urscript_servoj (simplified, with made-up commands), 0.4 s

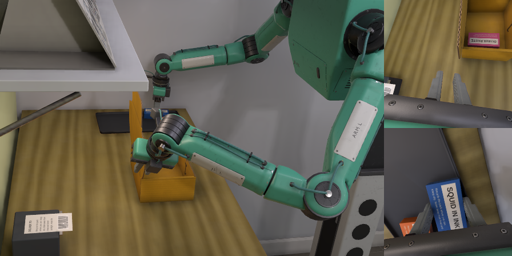R joints -1 51 -6 81 51 -75 7, 467 -597 24, 8 -1 -100, -17 -98 0, 56. L joints 31 29 -33 93 65 -75 116, 629 134 184, 19 -59 -79, -97 0 -24, 20. Torso joints 869. Base. Camera 822 1290 862, -24 -87 -42, -97 22 9
right: servoj([-0.0123, 0.8836, -0.0979, 1.4200, 0.8876, -1.3031, 0.1199])
right: rq_move(125)
left: servoj([0.5402, 0.4992, -0.5685, 1.6217, 1.1316, -1.3088, 2.0229])
left: rq_move(209)
set_torso([0.869])
set_base([0.000, 0.000, 0.0000])

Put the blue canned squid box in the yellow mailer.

right: servoj([-0.0233, 0.9029, -0.0810, 1.4531, 0.9058, -1.3265, 0.1317])
right: rq_move(132)
